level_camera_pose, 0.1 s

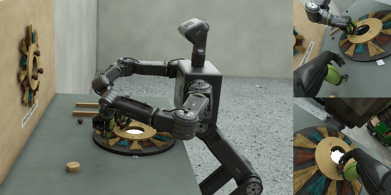R -80 674 1629, 0 100 0, 98 0 -22, 19, tips 15 30 124, 24 64 125, 7 64 125, -10 43 56, -22 42 51. L -130 638 1395, 0 100 0, 32 0 -95, 34, tips 15 -22 125, 24 -71 125, 6 -71 125, -10 -40 66, -21 -39 60. Base. Camera 1580, 2 31 95, 100 -6 0
R480668657500600500598500478019t500500500i500500500m500500500r500500500l500500500 L468659599500600500532500405034t500500500i500500500m500500500r500500500l500500500 B500500500

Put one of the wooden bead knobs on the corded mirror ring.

R480669657500600500576500434004t502515495i498490497m500494498l501500501 Li500501500
